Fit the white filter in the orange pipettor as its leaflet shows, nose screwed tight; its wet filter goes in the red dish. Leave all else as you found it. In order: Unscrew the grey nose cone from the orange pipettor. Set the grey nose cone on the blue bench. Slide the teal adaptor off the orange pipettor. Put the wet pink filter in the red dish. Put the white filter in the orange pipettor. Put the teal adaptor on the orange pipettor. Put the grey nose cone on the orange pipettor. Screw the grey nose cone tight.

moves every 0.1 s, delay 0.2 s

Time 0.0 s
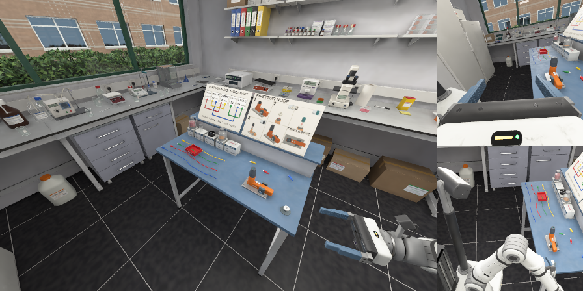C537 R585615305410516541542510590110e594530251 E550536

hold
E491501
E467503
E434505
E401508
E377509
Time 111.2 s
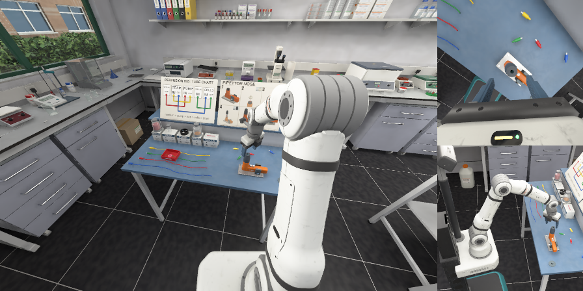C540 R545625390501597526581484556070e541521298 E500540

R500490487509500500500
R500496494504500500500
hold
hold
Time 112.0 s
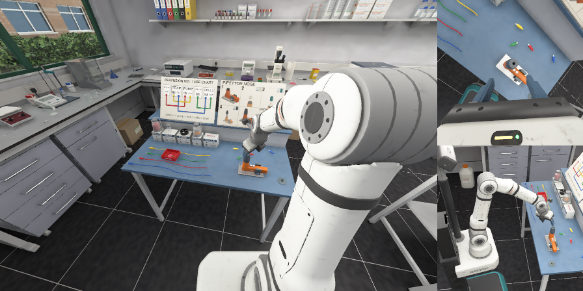C540 R544621385501593537581478554070e541517285 E500540

hold
hold
hold
hold
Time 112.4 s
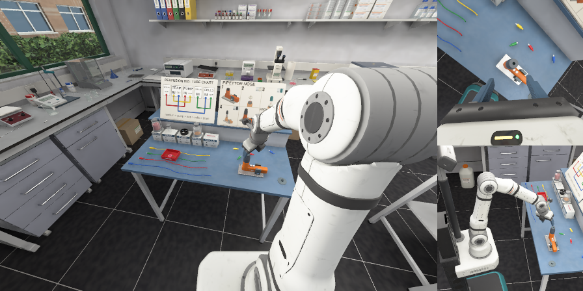C540 R544621385501593537581478554070e541517285 E500540

done
